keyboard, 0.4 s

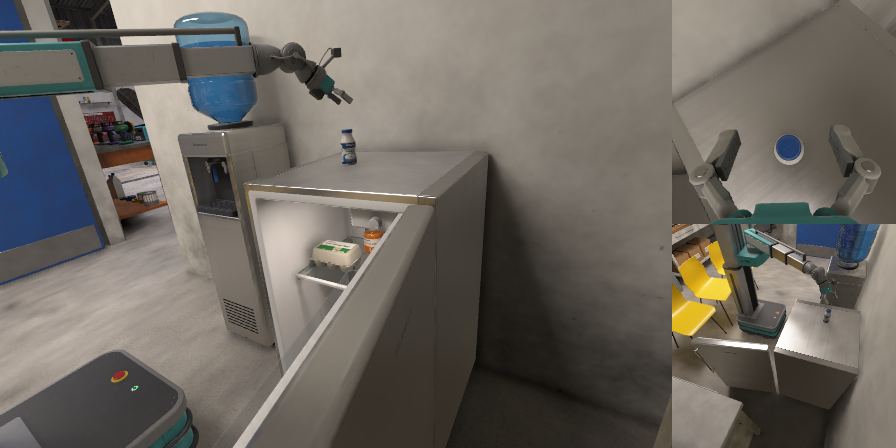R 29 2 1040, 71 64 30, 39 0 -92, 70. Camera 1036, -3 34 94, 100 10 0

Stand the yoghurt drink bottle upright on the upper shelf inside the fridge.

> f35
